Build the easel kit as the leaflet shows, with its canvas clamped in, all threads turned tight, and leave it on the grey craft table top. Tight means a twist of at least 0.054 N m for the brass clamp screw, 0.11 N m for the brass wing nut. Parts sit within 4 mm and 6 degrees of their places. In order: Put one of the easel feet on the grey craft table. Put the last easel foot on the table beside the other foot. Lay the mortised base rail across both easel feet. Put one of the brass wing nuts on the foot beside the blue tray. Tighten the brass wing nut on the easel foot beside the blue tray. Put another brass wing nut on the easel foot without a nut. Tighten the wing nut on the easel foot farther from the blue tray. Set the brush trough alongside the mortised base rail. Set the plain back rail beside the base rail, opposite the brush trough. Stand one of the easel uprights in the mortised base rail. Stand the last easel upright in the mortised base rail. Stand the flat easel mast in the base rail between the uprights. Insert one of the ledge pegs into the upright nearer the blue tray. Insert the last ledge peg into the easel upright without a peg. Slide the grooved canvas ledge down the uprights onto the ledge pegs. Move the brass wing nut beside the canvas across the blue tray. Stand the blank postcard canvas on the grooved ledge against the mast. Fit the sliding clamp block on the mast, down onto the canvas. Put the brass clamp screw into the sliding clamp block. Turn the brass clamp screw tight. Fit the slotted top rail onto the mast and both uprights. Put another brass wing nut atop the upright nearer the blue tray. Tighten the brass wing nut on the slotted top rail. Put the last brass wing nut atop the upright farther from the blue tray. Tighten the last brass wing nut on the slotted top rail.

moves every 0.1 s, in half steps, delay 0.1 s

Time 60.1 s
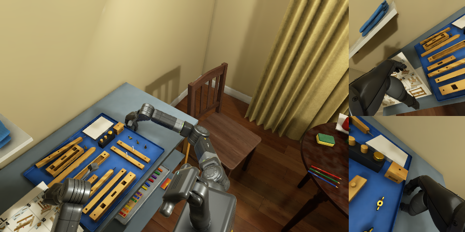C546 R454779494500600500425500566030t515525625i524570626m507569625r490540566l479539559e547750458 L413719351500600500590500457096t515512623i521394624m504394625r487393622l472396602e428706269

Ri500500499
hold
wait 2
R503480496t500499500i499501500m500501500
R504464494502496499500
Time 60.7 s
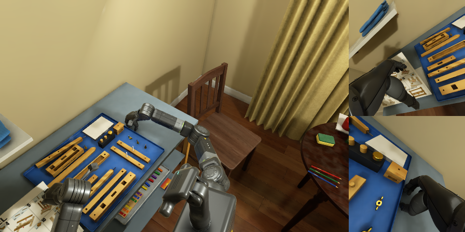C546 R455779494500600500424500566030t515525625i524569625m507569625r490540566l479539559e547750458 L413719351500600500590500457096t515512623i521394624m504394625r487393622l472396602e428706270

R503448479502484499500
R504448461500470500500
R502456439500452500500
R498472426500440500500
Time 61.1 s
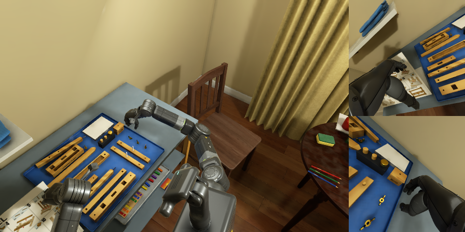C546 R455769489500600501416500554032t515524625i523570625m507570625r490540566l479539559e547748459 L413719351500600500590500457096t515512623i521394624m504394625r487393622l472396602e428706270

R489482421500432500500
R483486422498430501500
R479488422498428501500
R479486423500428500500
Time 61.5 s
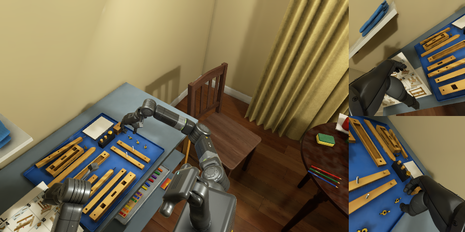C546 R453766474500600501400500510032t515524625i523570625m507570625r490540566l479539559e548748459 L413719351500600500590500457096t515512623i521394624m504394625r487393622l472396602e428706270

R480486425500428500500
R483484426499428498500
R486486429499430498500
R487486431500430500500e444492489
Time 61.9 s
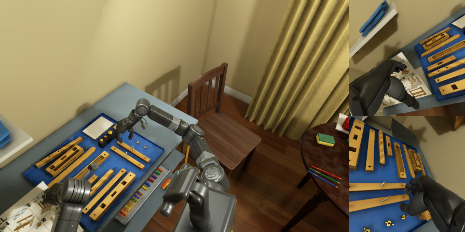C546 R449764459500600500408500461032t515524625i523570625m507570625r490540566l479539559e539748458 L413719351500600500590500457096t515512623i521394624m504394625r487393622l472396602e428706270

R489488439498432501500e445490486
R490490447498436501500
R495492461500450500500
R497494475500468500500
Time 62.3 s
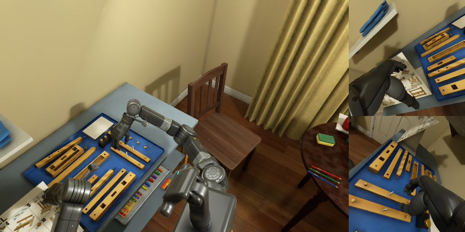C546 R446762448500600500436500423032t515524625i523570625m507570625r490540566l479539559e528747455 L413719351500600500590500457096t515512623i521394624m504394625r487393622l472396602e428706270

R499494489500484500500
R500496496
hold
hold
hold
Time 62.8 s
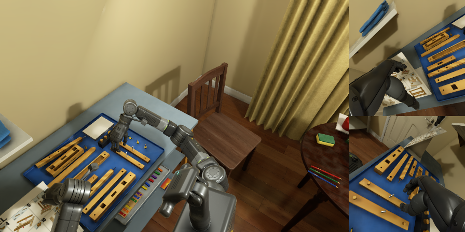C546 R446762446500600500444500417032t515524625i523570625m507570625r490540566l479539559e524746454 L413719351500600500590500457096t515512623i521394624m504394625r487393622l472396602e428706270

hold
R502500499
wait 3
R502510499
R502524499
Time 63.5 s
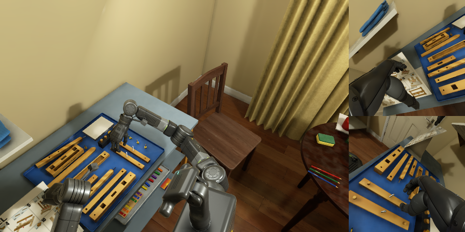C546 R446762446500600500444500417032t515524625i523570625m507570625r490540566l479539559e524746454 L413719351500600500590500457096t515512623i521394624m504394625r487393622l472396602e428706270

R502542499
R502550499
R502552499502500499500
R501546497
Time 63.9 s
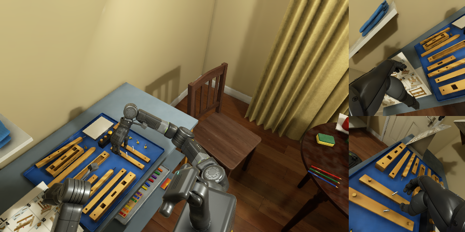C546 R446770446500600500444500417032t515524625i523570625m507570625r490540566l479539559e526750453 L413719351500600500590500457096t515512623i521394624m504394625r487393622l472396602e428706270

R501534497
R501524497
hold
hold
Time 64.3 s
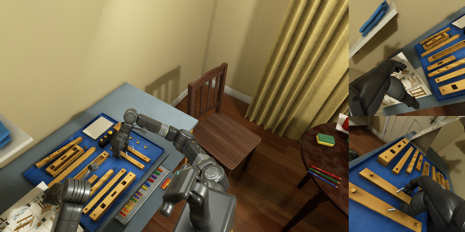C546 R446778446500600500444501417032t515524625i523570625m507570625r490540566l479539559e528753453 L413719351500600500590500457096t515512623i521394624m504394625r487393622l472396602e428706270

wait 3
Rt500506500i500496500m500495500
hold
Rt500506500i500496500m500495500
Rt500505500i500496500m500495500
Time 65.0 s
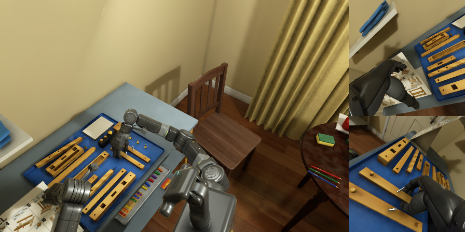C546 R446778446500600500444501417024t515528625i523567625m507566625r490540566l479539559e528753453 L413719351500600500590500457096t515512623i521394624m504394625r487393622l472396602e428706270

Rt500500499i500496501m500499500
Rt500502499i501500500m500499499
Rt501514496i500496498m499494497r500500499l500500499
Rt502526491i499491496m499488495r500500497l500500498
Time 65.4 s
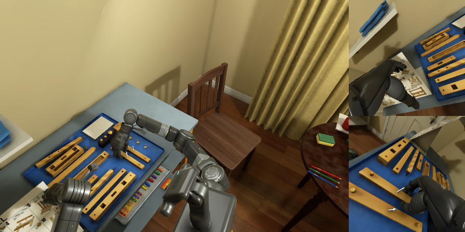C546 R446778446500600501444501417022t515528625i524565626m507565626r490540566l479539559e528753453 L413719351500600500590500457096t515512623i521394624m504394625r487393622l472396602e428706270

Rt504533487i498486495m499484494l501500497
Rt503531487i498485495m499484493r500500497
Rr500500497l501501497
Rr500500497
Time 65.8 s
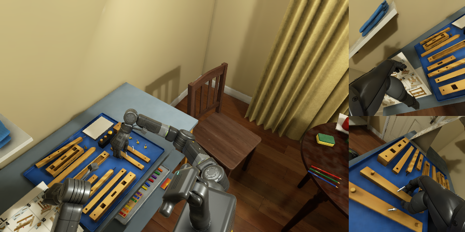C546 R446778446500600500444501417018t515532624i524565625m506564625r490540563l479539557e528754453 L413719351500600500590500457096t515512623i521394624m504394625r487393622l472396602e428706270

Rr500500497l500500498
Rr500500497l500500498
hold
hold
